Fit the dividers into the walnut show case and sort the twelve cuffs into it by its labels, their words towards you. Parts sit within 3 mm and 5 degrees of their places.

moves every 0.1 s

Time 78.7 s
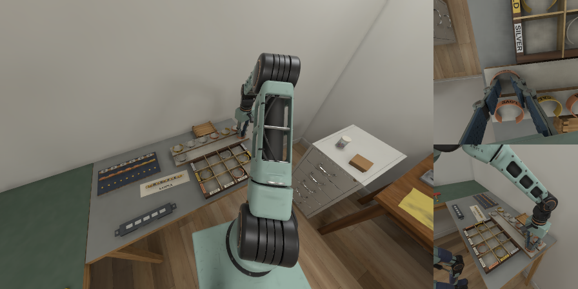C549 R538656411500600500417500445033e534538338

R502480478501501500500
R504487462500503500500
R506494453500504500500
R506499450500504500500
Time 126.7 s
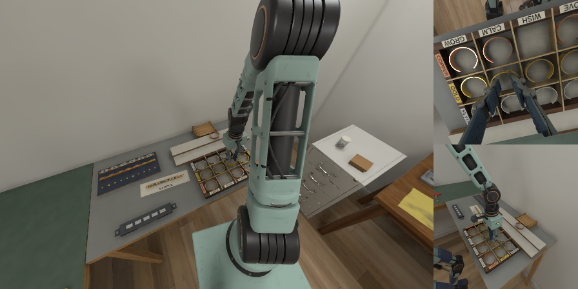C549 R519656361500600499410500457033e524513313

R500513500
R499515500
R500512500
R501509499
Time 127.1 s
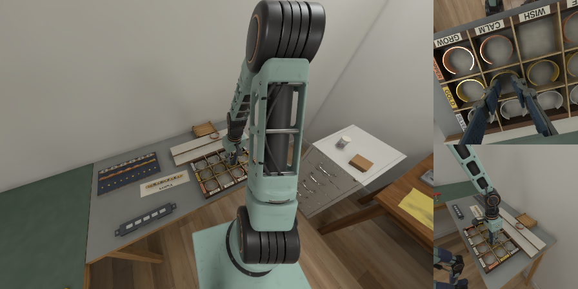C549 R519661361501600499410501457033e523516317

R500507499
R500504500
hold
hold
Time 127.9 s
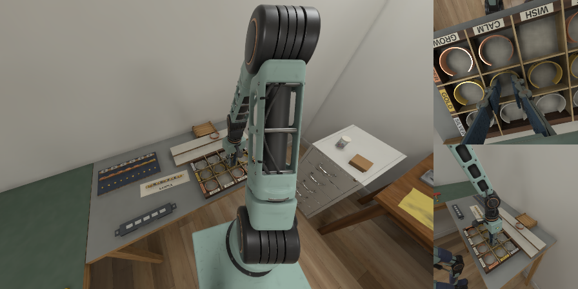C549 R519663361501600499410501457025e523517319

hold
hold
hold
hold
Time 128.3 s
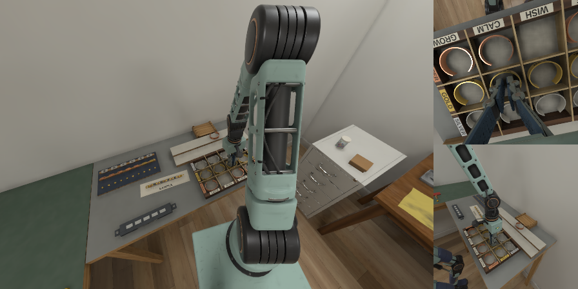C549 R519663361501600499410501457008e523517319

R500494500
R500483501
R497472506
R493464514
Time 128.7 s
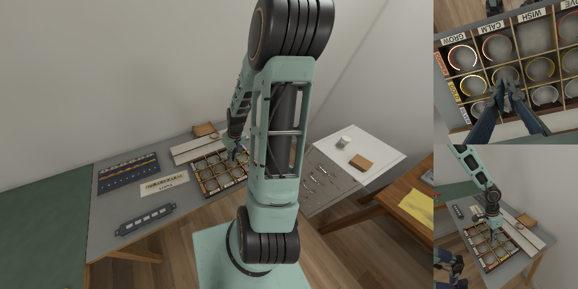C549 R518654363501600499410501457008e523513314

R487467525500499500500
R481477537
R478489544500499500500
R477496548
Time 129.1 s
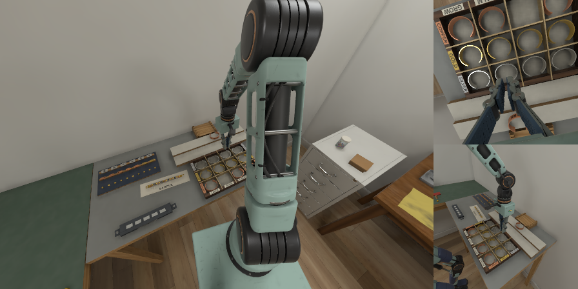C549 R510645379501600499410501456008e521514315

R477499548501499501500
R477500548
R477501546
R479502542
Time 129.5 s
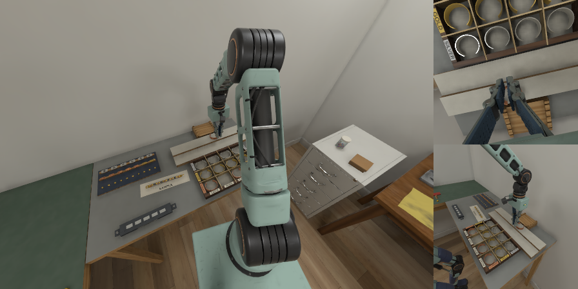C549 R501645400501600499411500455008e517525328

R483503535
R488504525
R494503514
R497501506
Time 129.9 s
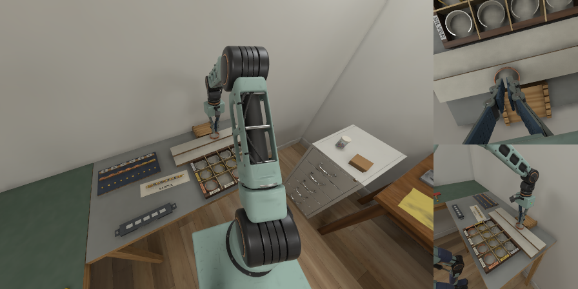C549 R496646409501600499411500455008e514533335

R499500502501499500500
hold
R500500500
hold
hold
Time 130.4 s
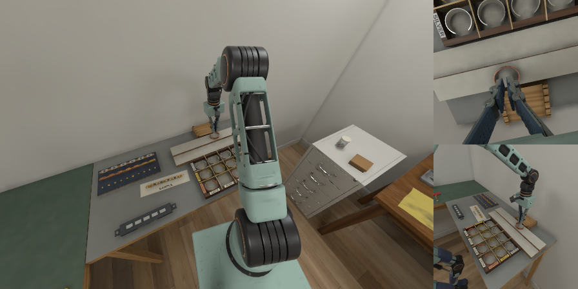C549 R496646410501600500411501454008e514533335

R500508499500501500500
R499516499
R499519499
R500517499
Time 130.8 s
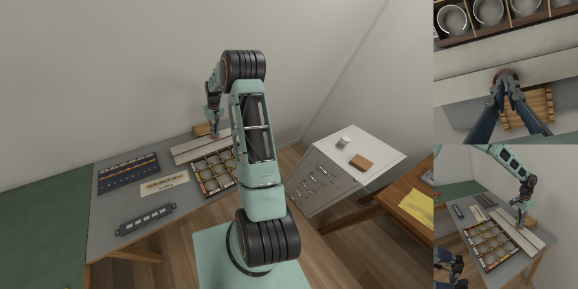C549 R496653409501600500411501455008e513536337

R500513499
R500509500500500500528
hold
R500501500
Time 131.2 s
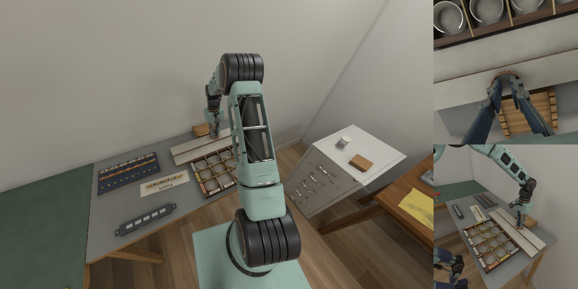C549 R496656409501600500411501455025e513537338

R500500500
hold
hold
hold
hold
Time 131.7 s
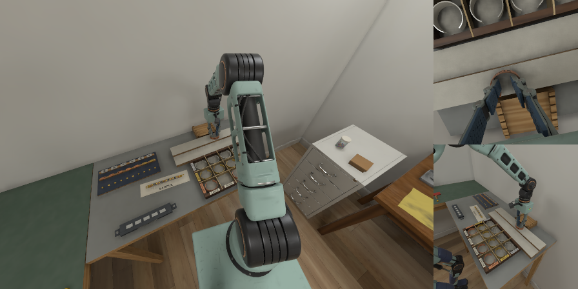C549 R496656409501600500411501455034e513537338

R500489497
R502480492
R505481476
R508490460500501500500e510470475
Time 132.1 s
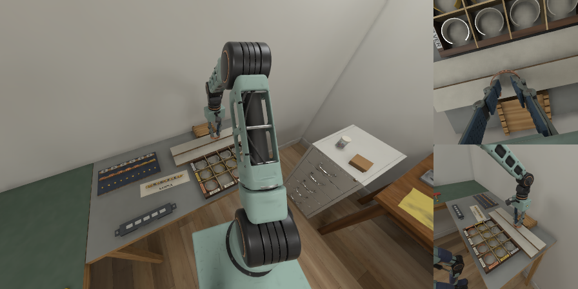C549 R497650402501600500411501455034e514531333

R509496451e510470472
R510500447e506472472
R510502447499501500500
R511503447
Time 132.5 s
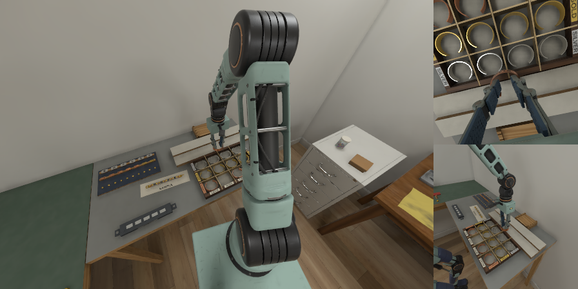C549 R501650379500600501410501457034e517518320

R511504448
R510503448
R510503447499501500500
R510503447
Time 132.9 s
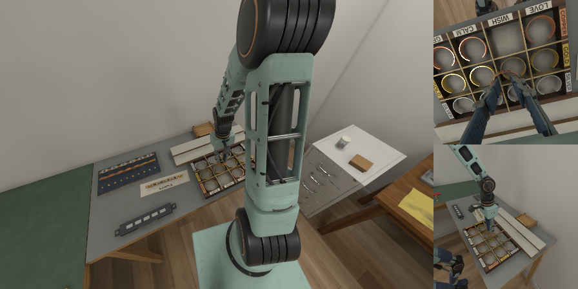C549 R506651356500600501409501457034e518510308

R510505450
R509506456
R506508469
R503509481
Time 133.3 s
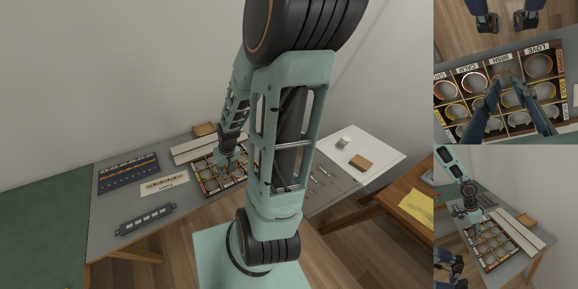C549 R509654339500600501409501458034e519506300

R501506491
R501502497499501499500
hold
R500500501499500500500
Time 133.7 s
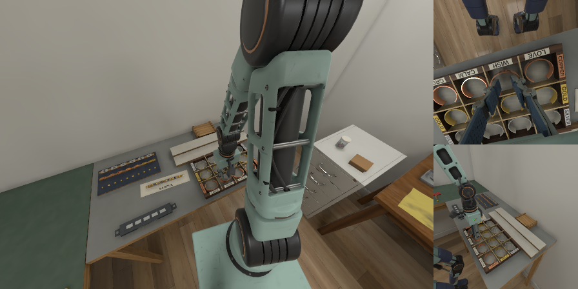C549 R509656337501600500409501458034e518506301

hold
hold
hold
R499506500
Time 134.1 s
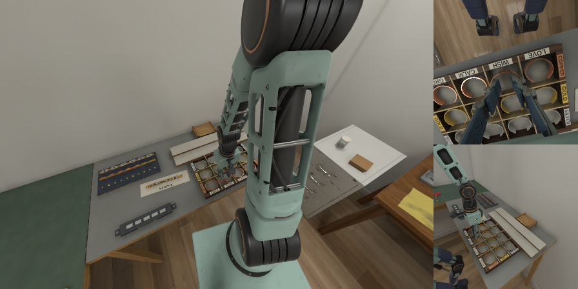C549 R509656338501600499409500458034e519506301

R500513500
R500515500
R500512499
R500509499501500500500
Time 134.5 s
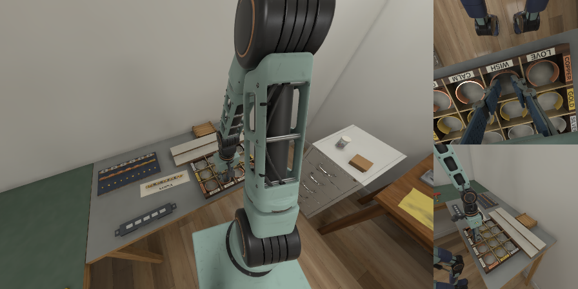C549 R509662337501600499409500458034e517509307

R500507500
hold
hold
hold
R500500500500500500490
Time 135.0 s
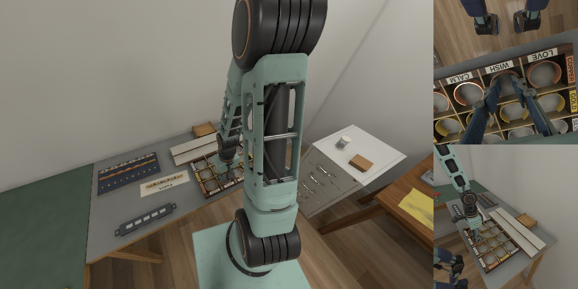C549 R509663337501600500409501458034e517510309

R500500500500500500490
R500500500500500500490
R500500500500500500482
hold
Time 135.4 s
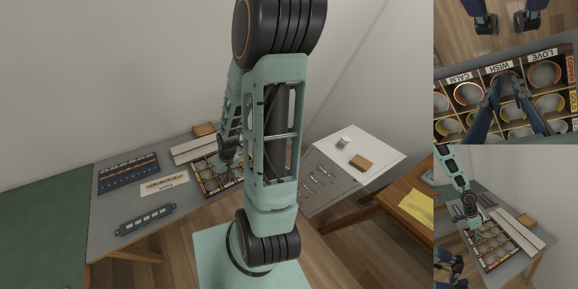C549 R509663337501600500409501458020e517510309

hold
hold
hold
R500498500
R500489500
